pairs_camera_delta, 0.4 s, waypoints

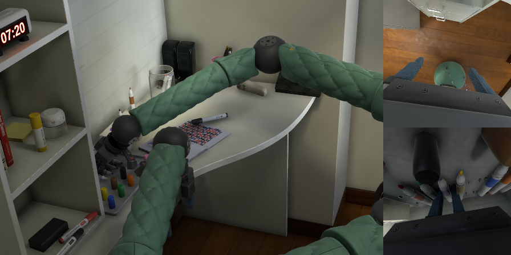R -303 128 1863, -54 59 61, -38 47 -79, 21. L -32 223 1462, 7 87 48, 44 -46 77, 110. Base. Camera 1768, -7 -87 -49

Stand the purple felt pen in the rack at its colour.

R: position x=-1 y=-4 z=-2 rotation rx=-0.3 ry=+0.4 rz=+0.4 grip=-21 | L: position x=+0 y=+0 z=+0 | base forward=+0 left=+0 turn_left=+0.0
